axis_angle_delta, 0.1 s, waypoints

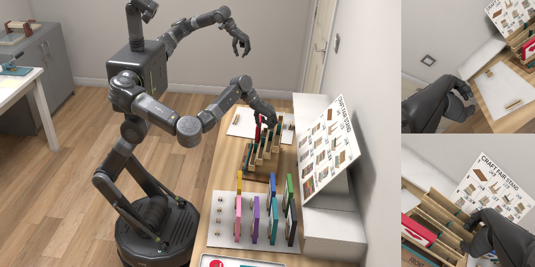R 564 -40 249, 2 2 -100, 100 5 2, 28, tips 15 26 125, 23 68 126, 6 68 125, -10 40 66, -21 39 59. L 370 430 360, 0 0 -100, -100 0 0, 16, tips 15 -31 124, 24 -62 126, 6 -63 125, -10 -40 66, -21 -39 60. Base. Camera 661 -1388 1128, -22 79 -57, 96 26 -1

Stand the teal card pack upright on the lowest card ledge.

right position: 4.5 -16.4 -1.0; rotation: -0.26 -0.09 -0.96 1.3; gripper: 2.9; thumb: -0.1 -0.1 -0.1; middle: 0.0 -0.1 0.0; ring: 0.0 0.0 0.0; little: 0.0 -0.1 0.0
left position: 0.0 0.1 -0.1; rotation: 0.35 -0.86 0.38 0.1; gripper: 1.6; thumb: 0.0 0.0 0.0; index: 0.0 0.1 -0.1; ring: 0.0 0.0 0.0; little: 0.0 0.1 0.0
base: 0.0 0.0 -0.1
